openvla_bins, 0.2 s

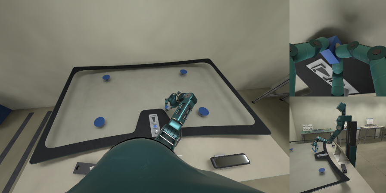R 196 93 816, -26 57 78, 43 79 -44, 18, tips 0 -24 152, 5 3 144, -19 11 151. Base. Camera 791, 0 -61 -79

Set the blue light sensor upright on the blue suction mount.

129 121 128 122 155 108 5 128 128 128 128 128 128 128 128 127 128 128 128
